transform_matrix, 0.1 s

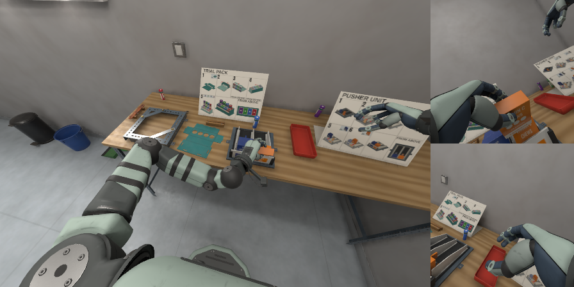R 583 -361 335, 20 54 -82, 98 -4 21, 40, tips 13 13 104, 20 65 106, 5 65 105, -8 34 56. L 519 -85 192, 56 -52 -64, -76 -3 -65, 23, tips 13 -20 104, 20 -55 105, 5 -56 105, -8 -36 47. Base. Camera 131 14 639, 64 15 -75, 23 -97 0
right matrix: -0.081 0.977 0.199 0.583 0.840 -0.040 0.542 -0.361 0.537 0.211 -0.817 0.335; gripper: 0.040; thumb: 0.013 0.013 0.104; index: 0.020 0.065 0.106; middle: 0.005 0.065 0.105; ring: -0.008 0.034 0.056
left matrix: -0.322 -0.760 0.564 0.519 -0.853 -0.025 -0.521 -0.085 0.411 -0.649 -0.641 0.192; gripper: 0.023; thumb: 0.013 -0.020 0.104; index: 0.020 -0.055 0.105; middle: 0.005 -0.056 0.105; ring: -0.008 -0.036 0.047
base: 0.000 0.000 0.000

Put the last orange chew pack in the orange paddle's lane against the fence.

right matrix: -0.082 0.977 0.198 0.583 0.841 -0.039 0.540 -0.360 0.535 0.211 -0.818 0.336
left matrix: -0.328 -0.753 0.570 0.518 -0.850 -0.028 -0.525 -0.098 0.412 -0.657 -0.631 0.166; gripper: 0.008; thumb: 0.015 -0.038 0.100; index: 0.019 -0.047 0.103; middle: 0.004 -0.047 0.102; ring: -0.008 -0.035 0.048
